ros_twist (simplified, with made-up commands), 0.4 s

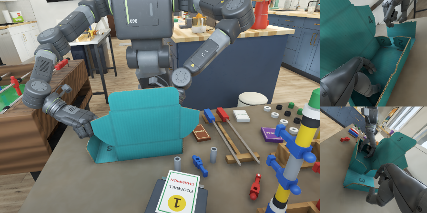R 576 -97 59, 7 27 -96, 11 96 27, 17, tips 18 25 104, 17 70 106, 6 44 72, -10 40 64, -21 39 57. L 513 114 18, -3 -15 -99, -94 34 -2, 39, tips 15 -21 124, 24 -74 125, 6 -74 125, -10 -40 66, -22 -39 59. Base. Camera 1056 201 450, -87 -12 -48, -11 99 -5

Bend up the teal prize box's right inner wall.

right_twist: {linear: {x: 0.004, y: 0.003, z: -0.011}, angular: {x: -0.03, y: -0.01, z: 0.02}}
right_gripper: {position: 0.025}
right_thumb: {thumb_x: -0.003, thumb_y: -0.018, thumb_z: 0.004}
right_index: {index_x: -0.003, index_y: 0.011, index_z: 0.006}
right_middle: {middle_x: 0.000, middle_y: 0.000, middle_z: 0.007}
right_ring: {ring_x: 0.000, ring_y: 0.000, ring_z: 0.005}
right_little: {little_x: 0.000, little_y: -0.001, little_z: 0.005}
left_twist: {linear: {x: 0.005, y: 0.001, z: -0.003}, angular: {x: 0.00, y: 0.00, z: 0.00}}
left_gripper: {position: 0.050}
left_thumb: {thumb_x: 0.000, thumb_y: 0.003, thumb_z: 0.000}
left_index: {index_x: 0.000, index_y: 0.000, index_z: 0.000}
left_middle: {middle_x: 0.000, middle_y: -0.003, middle_z: 0.000}
left_ring: {ring_x: 0.000, ring_y: 0.000, ring_z: 0.000}
left_little: {little_x: 0.000, little_y: 0.000, little_z: 0.000}
cmd_vel: {linear: {x: -0.001, y: 0.000}, angular: {z: 0.002}}
